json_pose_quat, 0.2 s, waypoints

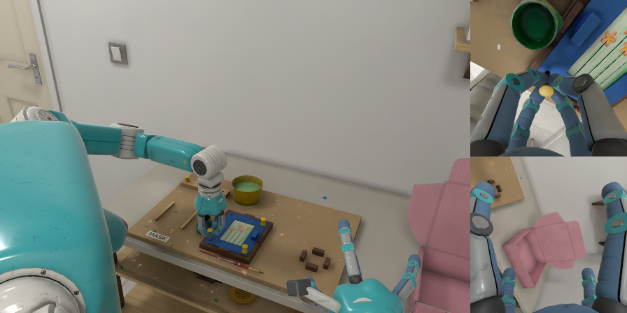R 438 -284 361, 59 78 -22, 78 -48 40, 126, tips 0 -73 123, 72 0 123, 0 72 123, -72 0 123. L 410 226 69, 0 0 -100, 86 51 0, 7, tips 0 8 123, 11 0 123, 0 -13 123, -10 0 123. Base. Camera 104 -590 771, 37 80 -48, 91 -41 1
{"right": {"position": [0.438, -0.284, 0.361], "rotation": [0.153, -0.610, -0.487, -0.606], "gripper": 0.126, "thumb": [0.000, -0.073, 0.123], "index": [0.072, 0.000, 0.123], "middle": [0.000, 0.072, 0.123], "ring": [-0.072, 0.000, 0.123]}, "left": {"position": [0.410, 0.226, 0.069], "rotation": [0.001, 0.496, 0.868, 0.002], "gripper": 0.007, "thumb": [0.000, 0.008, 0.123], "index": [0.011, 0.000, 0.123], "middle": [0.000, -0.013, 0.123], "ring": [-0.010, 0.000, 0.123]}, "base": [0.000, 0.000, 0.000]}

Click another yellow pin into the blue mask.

{"right": {"position": [0.437, -0.284, 0.362]}, "left": {"position": [0.410, 0.226, 0.063], "rotation": [0.002, 0.500, 0.866, 0.001], "gripper": 0.000, "thumb": [0.000, -0.004, 0.116], "index": [-0.010, 0.000, 0.111], "middle": [0.000, 0.006, 0.111], "ring": [0.010, 0.000, 0.111]}}
